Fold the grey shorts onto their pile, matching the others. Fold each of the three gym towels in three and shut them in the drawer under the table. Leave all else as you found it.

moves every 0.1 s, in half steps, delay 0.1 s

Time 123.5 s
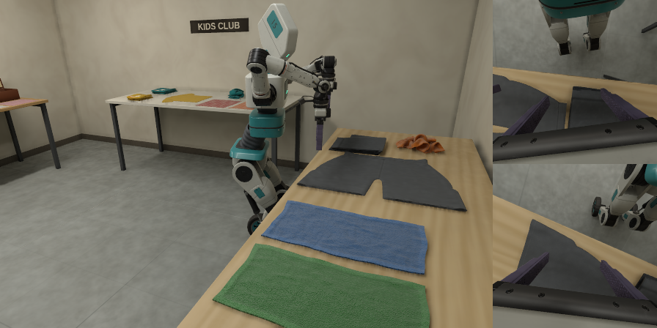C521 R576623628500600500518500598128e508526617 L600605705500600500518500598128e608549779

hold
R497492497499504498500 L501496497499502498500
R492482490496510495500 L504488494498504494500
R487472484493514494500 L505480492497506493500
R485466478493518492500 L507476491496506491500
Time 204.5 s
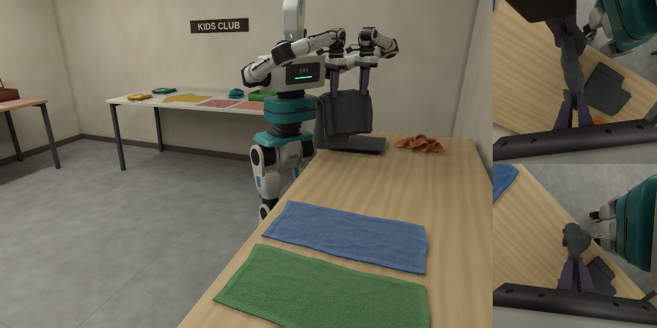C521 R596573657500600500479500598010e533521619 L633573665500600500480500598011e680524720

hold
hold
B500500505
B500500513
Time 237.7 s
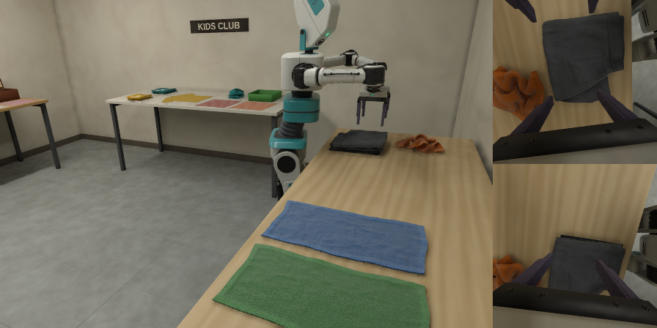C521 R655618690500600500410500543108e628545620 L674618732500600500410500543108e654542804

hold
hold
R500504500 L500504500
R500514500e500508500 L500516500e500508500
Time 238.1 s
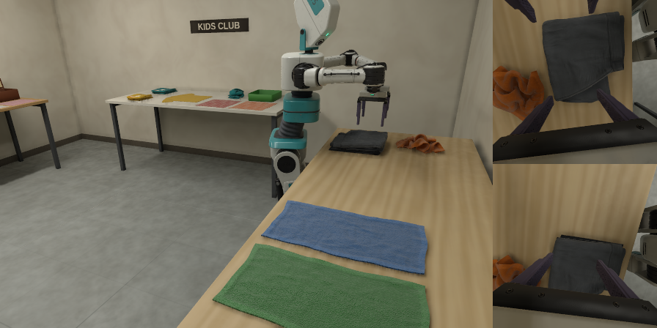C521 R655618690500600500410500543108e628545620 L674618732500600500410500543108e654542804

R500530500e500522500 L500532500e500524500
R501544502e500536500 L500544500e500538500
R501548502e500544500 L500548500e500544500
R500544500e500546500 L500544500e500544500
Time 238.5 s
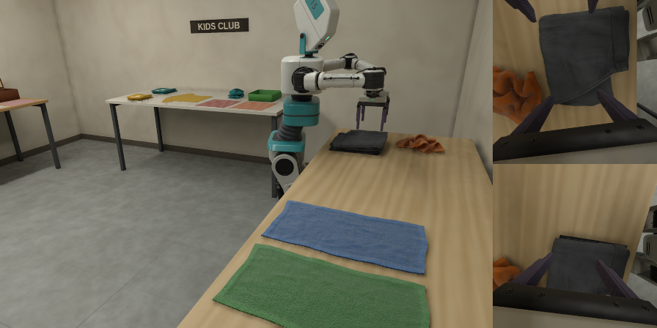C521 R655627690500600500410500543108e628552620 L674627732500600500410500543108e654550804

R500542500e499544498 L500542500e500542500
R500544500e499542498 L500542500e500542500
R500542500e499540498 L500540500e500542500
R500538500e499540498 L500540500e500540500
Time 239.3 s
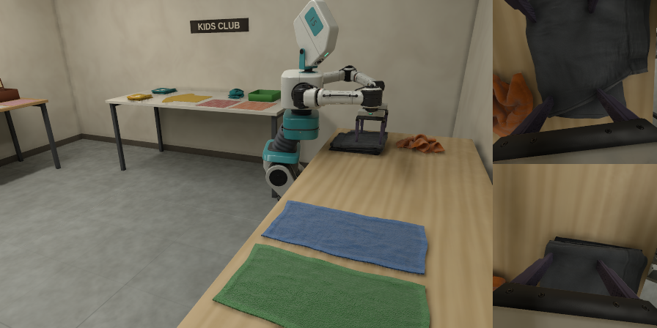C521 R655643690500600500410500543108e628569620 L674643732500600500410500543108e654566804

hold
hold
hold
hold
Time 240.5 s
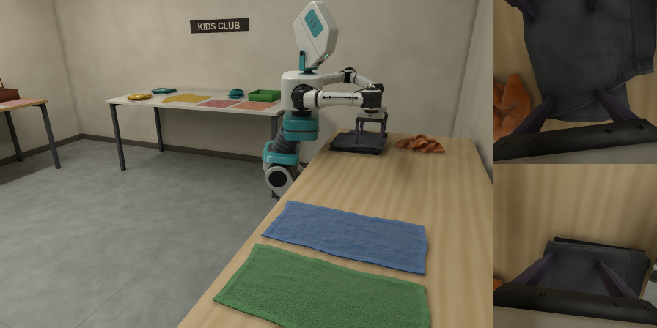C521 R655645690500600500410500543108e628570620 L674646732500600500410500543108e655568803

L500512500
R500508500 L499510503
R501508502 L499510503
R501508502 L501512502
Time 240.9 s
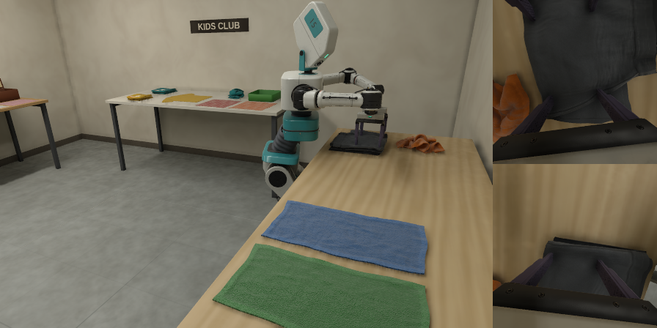C521 R655646690500600500410500543108e628571620 L674648732500600500410500543108e655569803

R500508500 L501512502
R500508500 L499512503
R500508500 L499514503
R500510500
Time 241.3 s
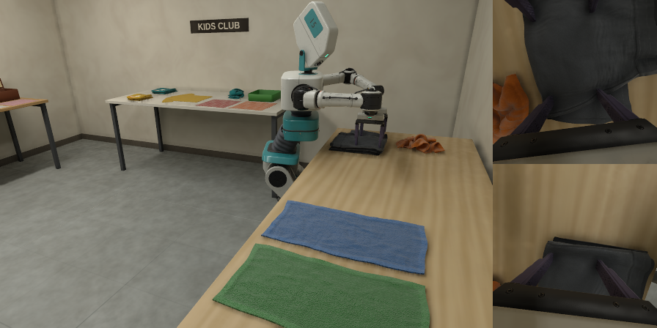C521 R655647690500600500410501543108e628572620 L674648732500600500410500543108e655569803

R500510500 L501512502
R500510500 L501514502
L499514503
hold
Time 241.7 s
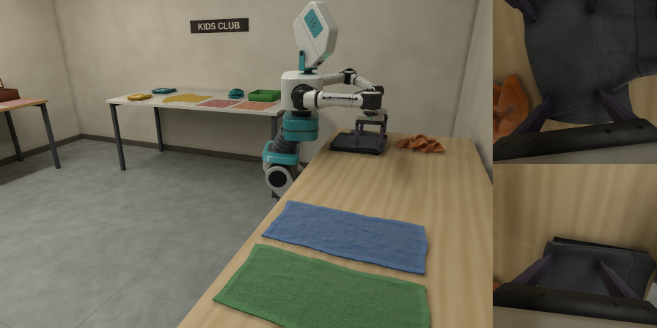C521 R655648690501600500410501543108e628572620 L674649732500600500410500543108e655570803

hold
hold
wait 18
R499494498 L501498502
R499482498501498502500 L501486502502498499500
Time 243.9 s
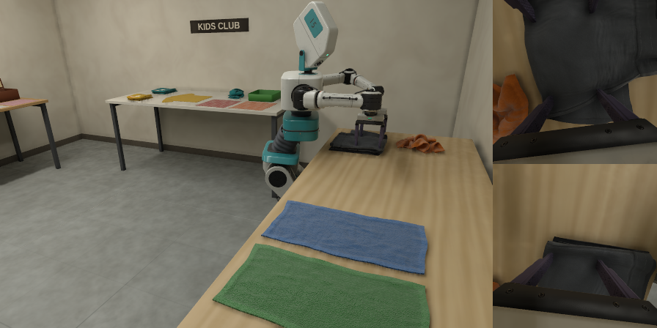C521 R655648690501600500410501543108e628572620 L674649732500600500410500543108e655570803

R502474499 L501476502
R503468501 L501466502
R503466501 L503462501
R504470500 L504466500
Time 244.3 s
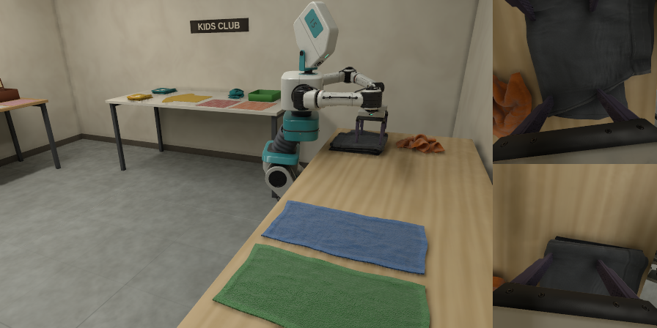C521 R655642690500600500409500542108e628570620 L675643732500600500409500542108e654567803

R503482501 L504480499
R500494500 L500494500
hold
hold
R504488500500502500460 L504486499500500500460
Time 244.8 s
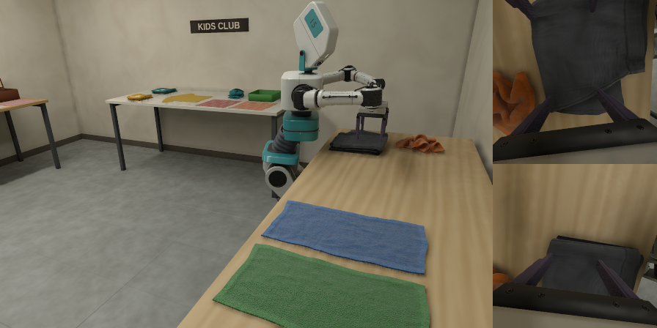C521 R655639690500600500409500542108e628568620 L675639732500600500409500542108e654565804

R509478501500502500460 L508472499498502501460
R514480503500500500460 L515474501500504500460
R519488505 L525486503502506499500
R533490507501500497500 L543492505506510498460
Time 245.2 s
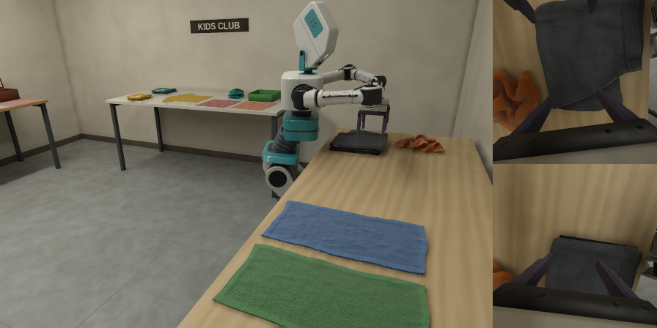C521 R658635690500600500410500543096e629566621 L677635732500600500410500544094e654563803

R543490507503500497464e509494518 L559492507507514497460
R555492509504498499500e511494522 L575492510510518494474
R565494511504498499500e513496529 L586494512512522491500
R572496513503498497500 L595494512512524491500
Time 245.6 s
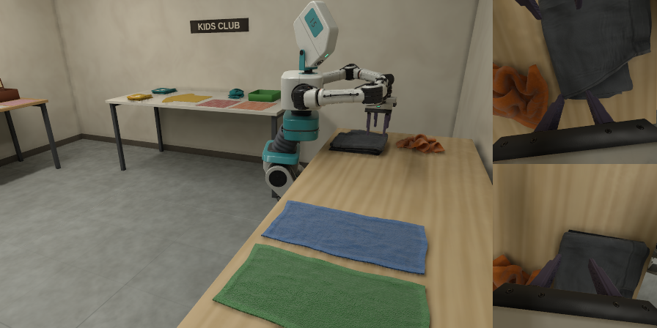C521 R668633692500600502409500542065e631565626 L691633734503600506416499554042e656562796

R572496515503498497500 L598494514512526491500
R570496516505498496500 L596496514511526489500
R568496514 L592498511509524490500
R559498514503498497500 L581500509507520491500
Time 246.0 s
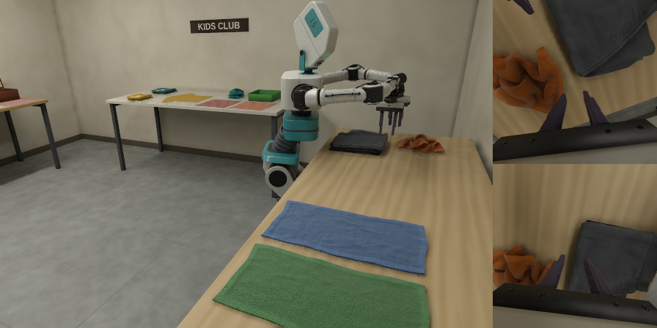C521 R683632695502600505409500541050e635567635 L712632736511599513428499569042e658563785

R550500513 L568502508505518492500
R543504511504498499500 L555504504503516492500
R537508512 L547508505504512494500
R531514509501498497500 L542514503502510495500
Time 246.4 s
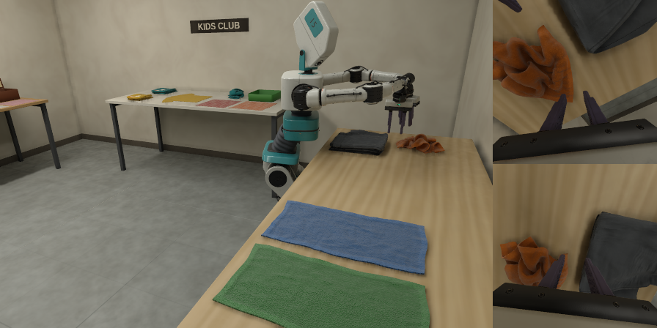C521 R693632697502600507408499539050e636568642 L725632738517597515436499577042e659564779

R529518508 L537520503502510495500
R526520507 L534522504502508495500
R523522508 L531524503501508497500
R520524507501498497500 L526526501501508497500
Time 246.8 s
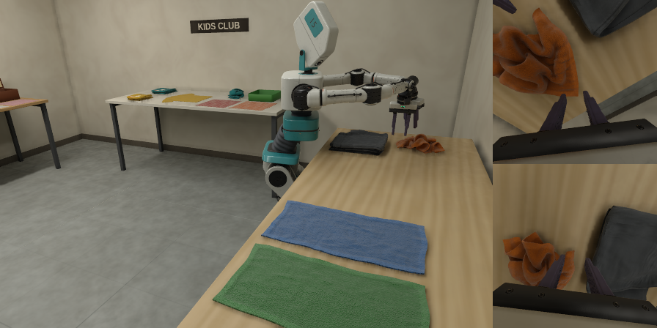C521 R699636699503600507408500538050e638570649 L733636738521597515442500581042e659568773

R517524506 L523526499501506497500
R515522505500498500500 L519526499501504497500
R513522506500498500500 L517524500501504497500
R510520505 L513522501
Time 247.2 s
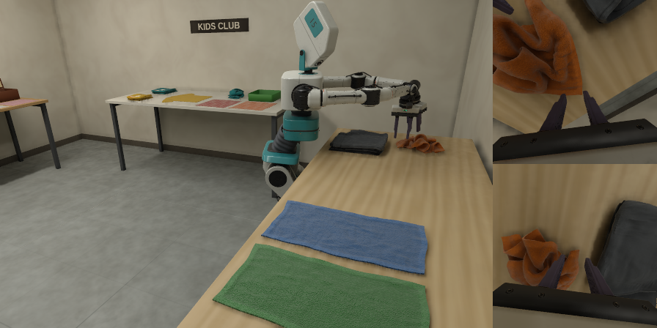C521 R703641701503600508407500537050e638573654 L738642738522596515446500584042e659572767

R508518505 L511518500500502500500
R505510502 L504510500
L502504499
hold
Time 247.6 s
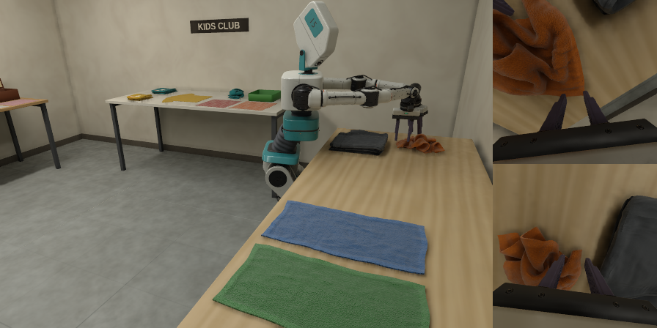C521 R705644701503600508407500537050e638575657 L740646738523596515447500585042e658575762

hold
R500506500 L502504499
R501512502500498500500 L502508499499500498500
R500516500 L501512497
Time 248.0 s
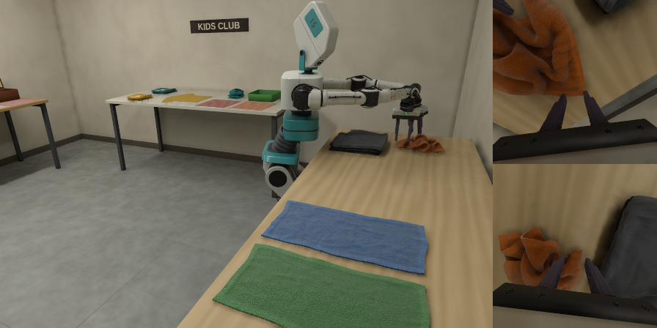C521 R705645701503600508407500537050e638576657 L741646738523596515447500585042e658576762

R498518501 L503514501
R498522501 L504514499
R498522501 L503516497
R499520503e497504499 L501516497
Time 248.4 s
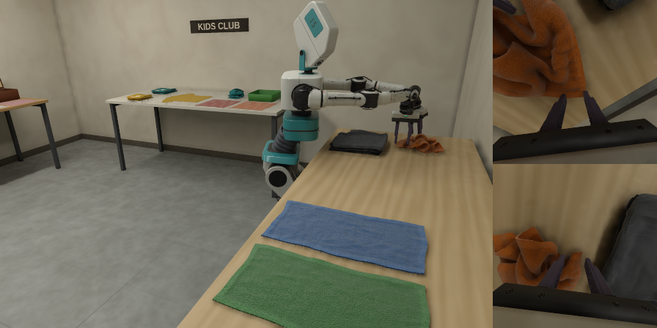C521 R705649702503600508407500536050e638578657 L741649738524596514447500585042e657578759

R498520501e500504500 L503514501
R498516501e501508504 L504512499
R500514500e500506500 L501512497e486516463
Le493508477
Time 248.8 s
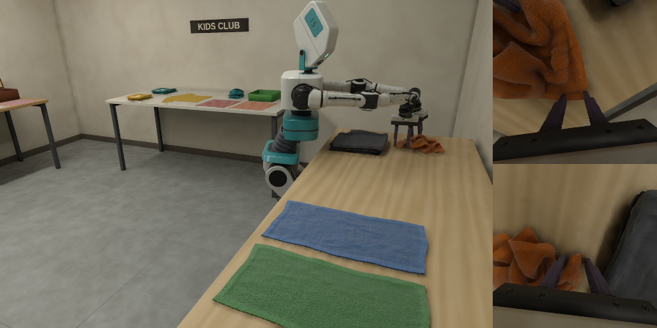C521 R704653702503600508407500536050e638580658 L742652738524596514447500585042e655581753

L501500502
hold
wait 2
R500502500
L500504500
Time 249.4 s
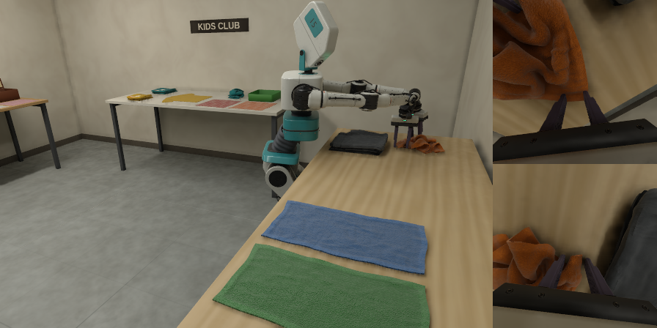C521 R705654702503600508407500536050e638579658 L742652738524596514447500585042e655581753

R500502500 L500506500
R500502500 L500508500
R500504500 L498508501
L498508501
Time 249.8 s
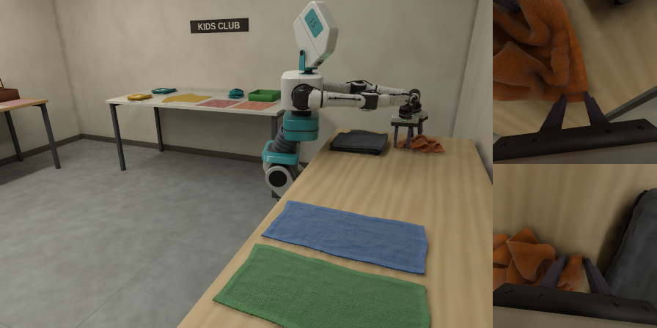C521 R705654702503600508407500536050e638580658 L742653738524596514447500585042e655581753

R500502500 L498508501
R500502500 L498508501
R500504500
L498508501
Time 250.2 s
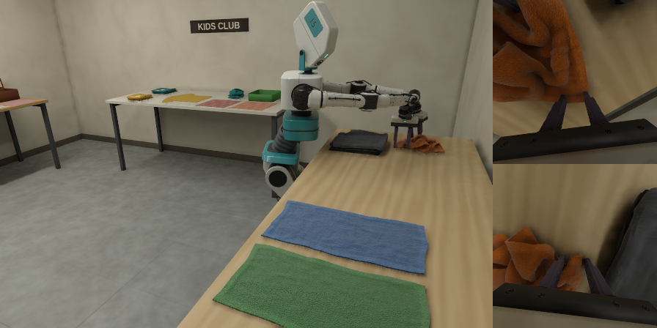C521 R704655702503600508407500536050e638580658 L742654738524596514447500585042e655582753

R500504500
hold
hold
R500504500 L498510501
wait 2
R500504500501500502497 L498508501501500502497
hold
L498510501
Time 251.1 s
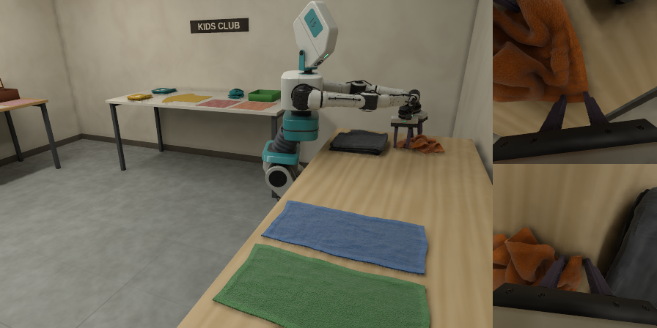C521 R705655702504600508407500536050e638580658 L742654738524596514447500585042e655582753

hold
L498508501500500500497
R500504500500500500497
L498510501501500502497
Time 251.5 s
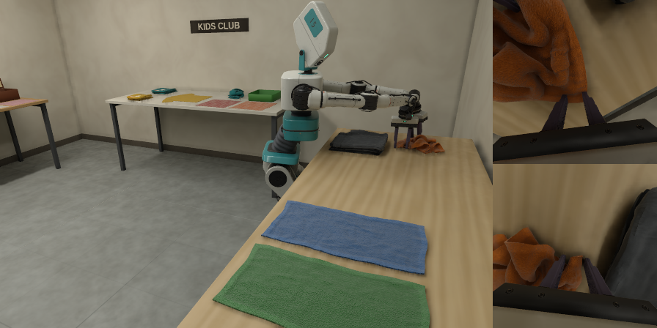C521 R705655702504600508407500536047e638580658 L742654738524596515447500585037e655582753

R500504500501500502497
L498508501498500501497
R498504501499500503497
L498510501501500502497
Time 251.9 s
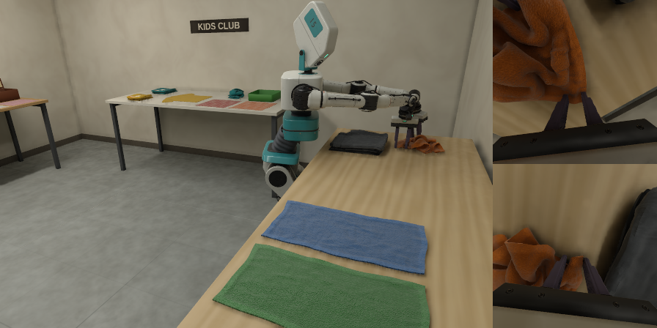C521 R705655702504600509407500536038e638580658 L742654738524596514447501585031e656581754

R500504500500500500497
R500504500 L498508501501500502497
R500504500501500502497
L500510500500500500497
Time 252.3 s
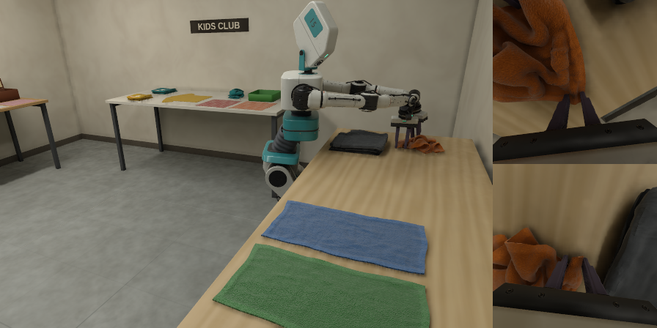C521 R705655702504600508407501536032e638580657 L742654738524596515447500585026e655582753

R498506501498500501497 L500508500
L498508501501500502497
R500506500501498502497
L498508501498500501497
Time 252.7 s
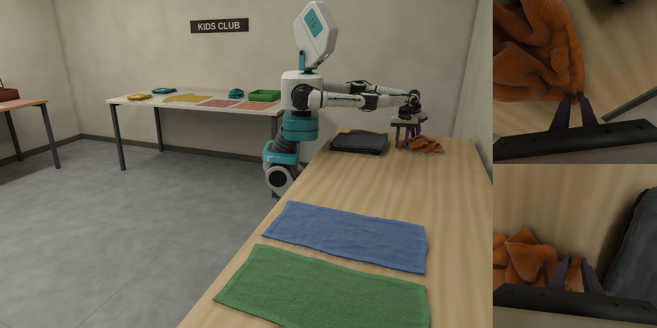C521 R705655702504600508407501536027e638580658 L742654738524596515447500585021e655582753

R498504501501500502497
L500508500500500500497
R500506500498500501497
L498508501501500502497
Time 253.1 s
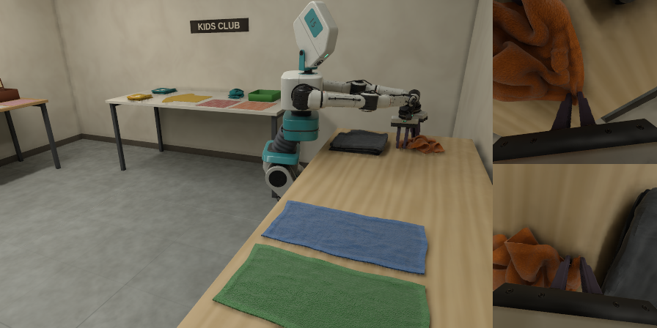C521 R705655702504600508407500536021e638580658 L742654738524596515447500585015e656581756

R500506500501500502497
L500510500501500502497
R498506501501500502497
L500510500500500500497
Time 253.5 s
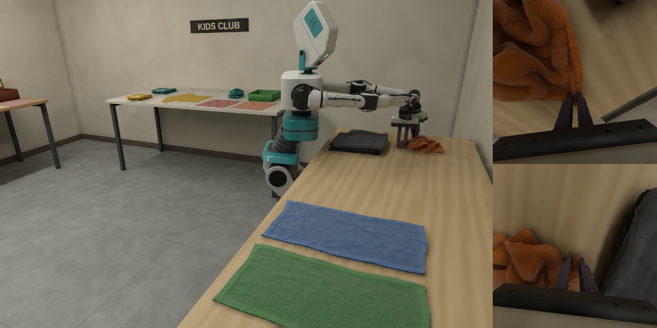C521 R705655702504600509407500536015e638580658 L742654738524596515447500585010e655582753

R498506501498500501497
L498508501499500503497
R500508500501500502497
R500506500
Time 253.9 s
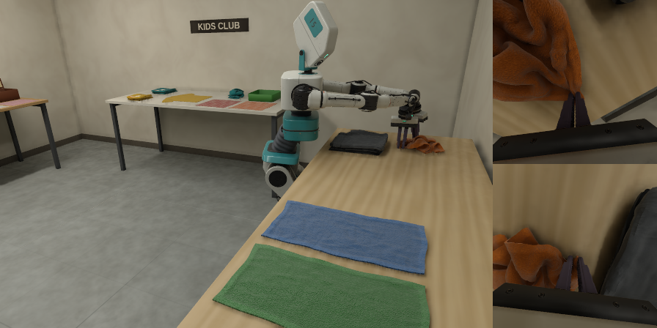C521 R705655702504600508407501536013e638580657 L742654738524596515447500585004e655582753

R498506501501500502497
hold
L498510501500500500507
hold
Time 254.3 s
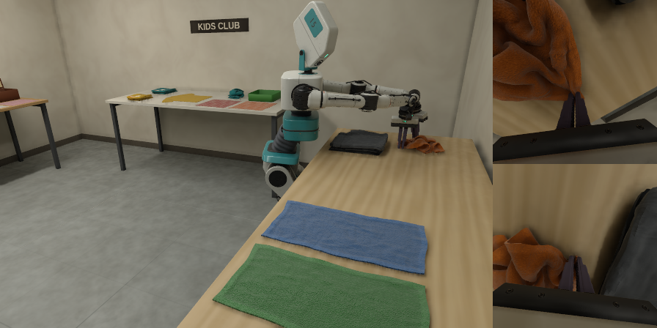C521 R705655702504600509407500536007e638580657 L742654738524596514447500585004e655582754

R500506500498500501497
R500508500 L498508501
hold
R498506501
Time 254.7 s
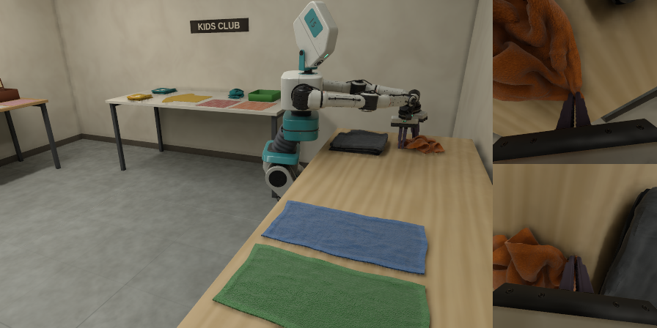C521 R705655702504600508407501536005e638580658 L742654738525596514447501585005e657581757

hold
R500506500501498502507
hold
hold
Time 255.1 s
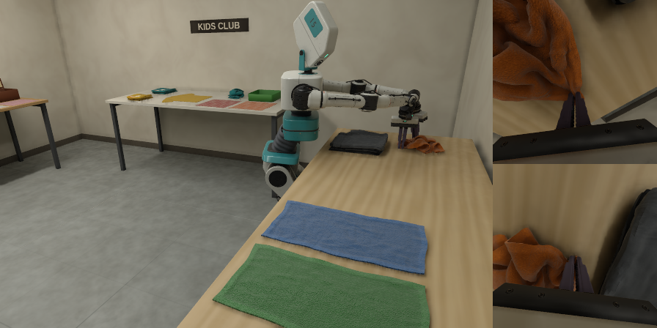C521 R705655702503600509407500536006e638580658 L742654738525596514447501585005e657581757

hold
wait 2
R500506500500500500490 L500510500501500502490e490508469
hold
hold
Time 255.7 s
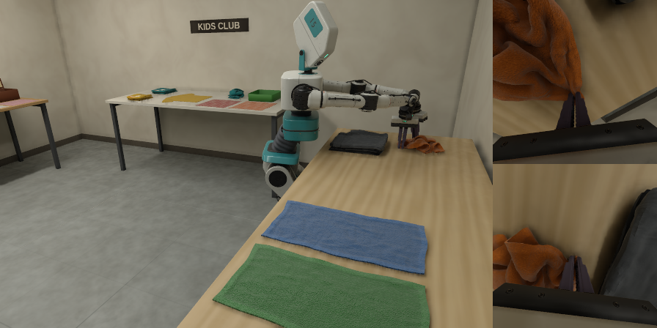C521 R705655702504600509407500536006e638580657 L742654738524596514447501585005e655582754

hold
hold
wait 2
R498502501 L498506501
R498492501e500486506 L498494501e500488500
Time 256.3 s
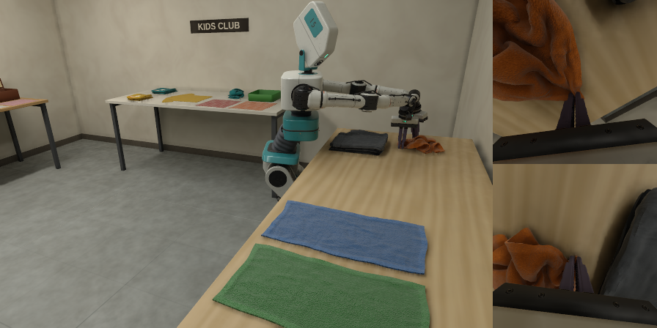C521 R705655702504600509407500536005e638580657 L742654738524596515447500585004e655582754

R500474500e499470509 L500476500e499472498
R501456502e500458506 L500458500e500458500
R500446500e500452500 L500446500e501450504
R500446500e500450500 L500444500e501448504
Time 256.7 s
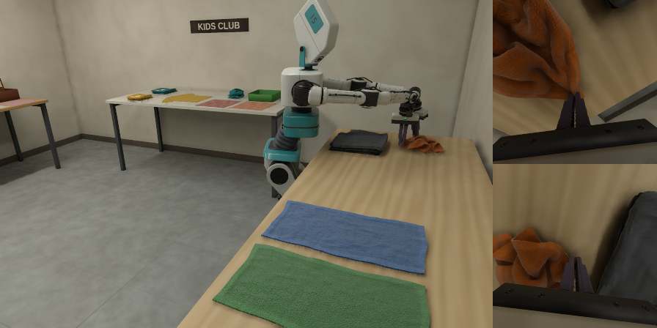C521 R705648702503600509407500536005e638572658 L742647738524596515447500585004e656573754

R500452500e500454500 L500452500e501452502
R500456500e501454502 L500456500e500456500
R500456500e501454502 L500456500e500454500
R500456500e501456502 L500458500e500456500
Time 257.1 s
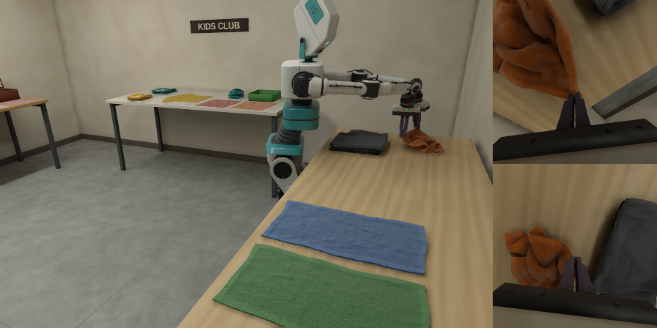C521 R705638702503600509407500536005e638564657 L742637738524596515447500585004e656565754

R500464500e499460503 L500466500e499460496
R500480500e500472504 L500480500e498474494
hold
hold
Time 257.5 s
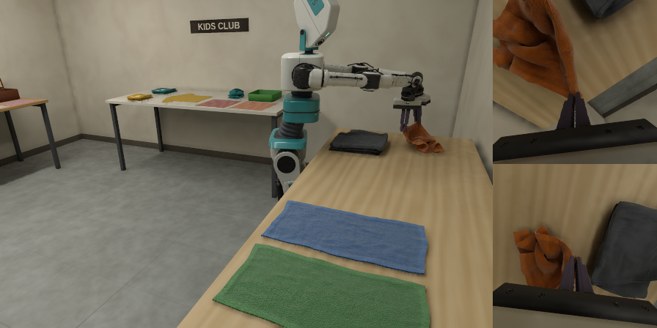C521 R705631702503600508407500536005e638555658 L741630738524596515447500585004e655557753

hold
hold
L500498500
hold
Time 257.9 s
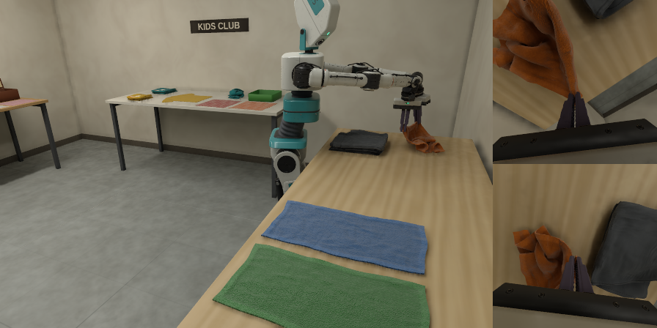C521 R705631702503600509407500536005e638556658 L742630738524596515447500585004e655557753

hold
R501490497497502497500 L502490499497500499500e511490541
R503480497496502495500 L501480502495500498500e518478579
R505472496495502493500 L496474506492496497500
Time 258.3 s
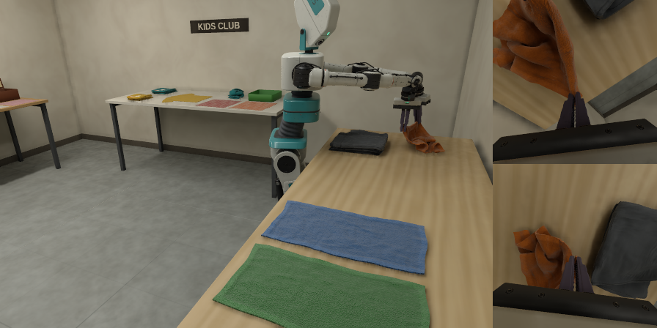C521 R705629701505600507407502536005e638554656 L742628738525596514447501585004e658555761

R505468496493502494500 L493468505490494495500
R506462493493502492500 L493464505488490496500
R507458495494502490500 L496460506487488494500
R508454493494504490500 L495456504485488495500
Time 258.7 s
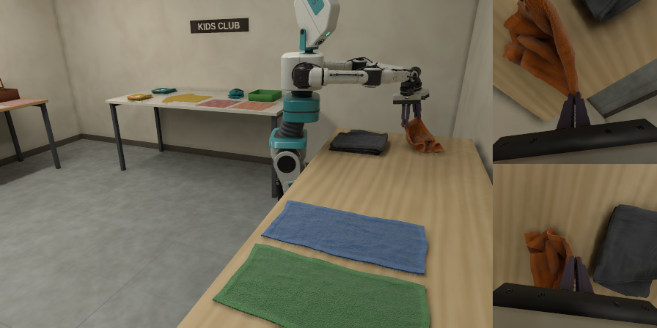C521 R706622700511599502408509538005e638549654 L741621739527596508442509581004e659549776

R508452493493504488500 L495450504485488495500
R510448492491502488500 L496448506484486493500
R510446492491502488500 L496448506483484494500
R510444494490504487500 L496446506483484494500
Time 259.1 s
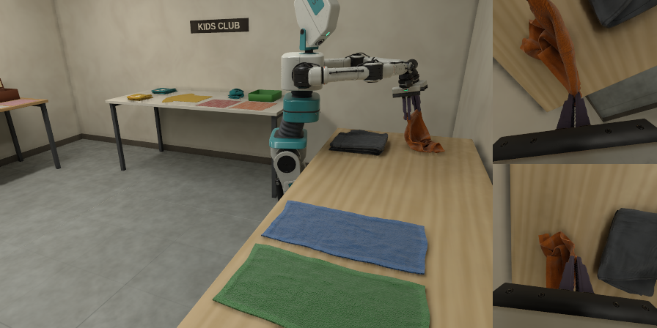C521 R708611699519598497410519539005e638543652 L740611740532595500435521573004e659544787

R510444492490504487500e495460498 L494446507483484494500
R509446490492502486500 L494446507483484496500
R510446492492502486500 L496446506481484496500
R510448492491502488500 L496448506481484496500
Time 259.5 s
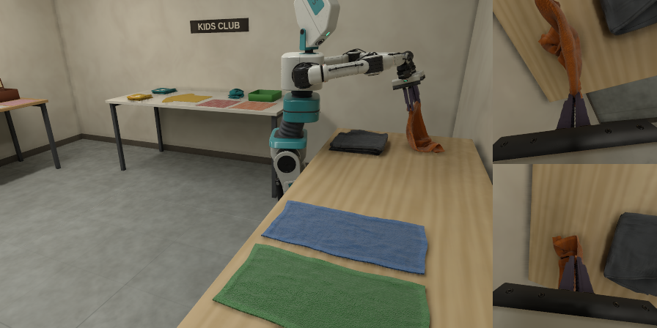C521 R710599697529595490413531539005e637535651 L738599742536593492428533561004e657540796

R510450492491502488500 L496452506483486496500
R508454493493502488500 L496454506486486497500
R508456493494502490500 L497458503486486497500
R508462493495502491500 L497462503486488497500
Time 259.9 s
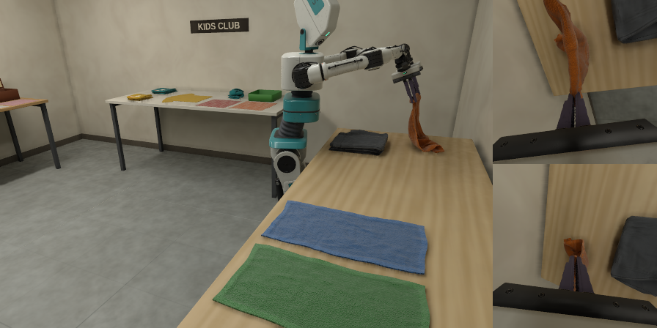C521 R712589696536592485416539539005e636531651 L738589743539591486424541550004e655538801

R507466495495502491500 L498468505489490498500
R505472496495502491500 L497472503491492499500
R503476497e494482502 L499476503491494499500
R504488499499500496500
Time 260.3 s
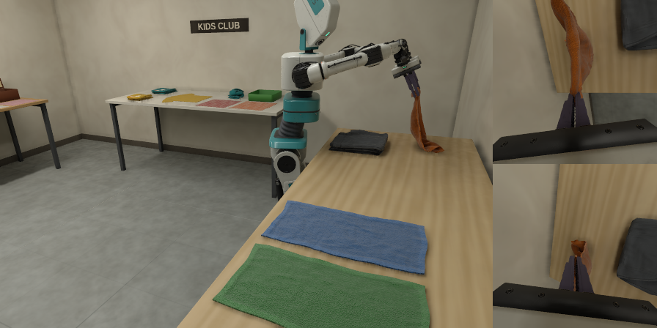C521 R713581694542589480420546538005e635526652 L737581744542589481421546539004e653536806

L500498500
R500500500 L500500500500498500500
hold
hold
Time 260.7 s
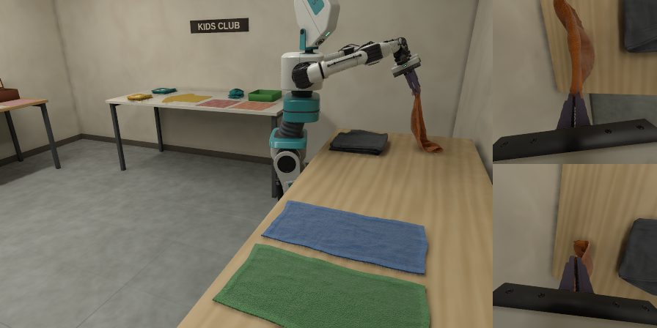C521 R713580694543588480420547538005e635526652 L737580744542588480420547538004e653535806

R500500500
hold
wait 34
R500484500499500498500 L500486500499500496500
R500468500498500494500 L500470500498500494500
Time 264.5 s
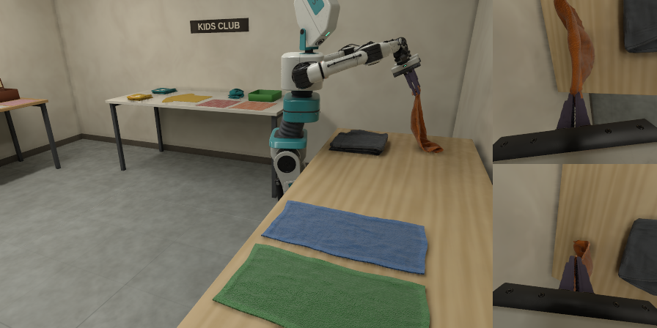C521 R713579694543588480420547538005e634525652 L737579744543588480421548538004e652535806

R500456500496500491500 L498456501497500493500
R499450498495500491500 L497450499495500491500
R497444499494500490500 L497444499494500490500
R498438501493500488500 L498438501495498487500
